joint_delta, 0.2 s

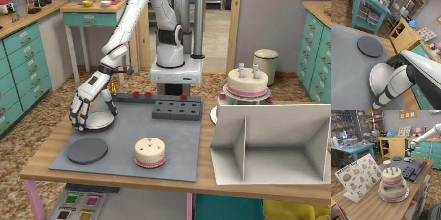R joints 16 30 95 -42 29 44, 724 -232 36, 0 0 -100, 77 -64 0, 136, tips 22 -16 175, 30 149 177, 6 149 178, -17 151 172, -39 148 145. Torso joints 460. Base. Camera 1763 181 694, -86 -11 -50, -12 99 -2

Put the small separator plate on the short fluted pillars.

R500500500500500500499t500504501i500495501m500496500r500495500l500498502 B500500500
